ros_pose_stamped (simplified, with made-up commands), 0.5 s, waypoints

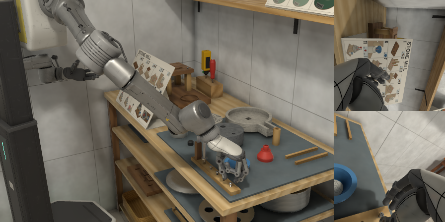R 244 -881 860, 0 0 -100, 50 -87 0, 20, tips 16 32 134, 25 69 135, 7 69 136, -11 44 71. L 294 62 1035, 20 -85 49, -84 11 53, 104, tips 9 10 133, 25 -112 135, 6 -113 135, -11 -113 131. Base. Camera -583 -1577 1520, 59 72 -37, 76 -65 -3
right_pose: {position: {x: 0.2441, y: -0.8812, z: 0.8600}, orientation: {x: -0.967, y: -0.256, z: -0.002, w: 0.000}}
right_gripper: {position: 0.0204}
right_thumb: {thumb_x: 0.0156, thumb_y: 0.0325, thumb_z: 0.1342}
right_index: {index_x: 0.0252, index_y: 0.0690, index_z: 0.1350}
right_middle: {middle_x: 0.0071, middle_y: 0.0691, middle_z: 0.1356}
right_ring: {ring_x: -0.0107, ring_y: 0.0436, ring_z: 0.0711}
left_pose: {position: {x: 0.2939, y: 0.0617, z: 1.0352}, orientation: {x: 0.473, y: -0.170, z: 0.471, w: 0.725}}
left_gripper: {position: 0.1037}
left_thumb: {thumb_x: 0.0088, thumb_y: 0.0100, thumb_z: 0.1331}
left_index: {index_x: 0.0249, index_y: -0.1124, index_z: 0.1349}
left_middle: {middle_x: 0.0065, middle_y: -0.1126, middle_z: 0.1353}
left_ring: {ring_x: -0.0114, ring_y: -0.1132, ring_z: 0.1313}
base: {forward: 0.0000, left: 0.0000, turn_left: 0.000}

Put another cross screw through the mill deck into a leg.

right_pose: {position: {x: 0.2439, y: -0.8825, z: 0.8382}, orientation: {x: -0.967, y: -0.256, z: -0.002, w: 0.000}}
right_gripper: {position: 0.0060}
right_thumb: {thumb_x: 0.0171, thumb_y: 0.0394, thumb_z: 0.1341}
right_index: {index_x: 0.0253, index_y: 0.0618, index_z: 0.1351}
right_middle: {middle_x: 0.0071, middle_y: 0.0595, middle_z: 0.1351}
right_ring: {ring_x: -0.0107, ring_y: 0.0437, ring_z: 0.0709}
left_pose: {position: {x: 0.2942, y: 0.0615, z: 1.0352}, orientation: {x: 0.473, y: -0.170, z: 0.470, w: 0.725}}
left_thumb: {thumb_x: 0.0088, thumb_y: 0.0099, thumb_z: 0.1331}
left_index: {index_x: 0.0249, index_y: -0.1125, index_z: 0.1348}
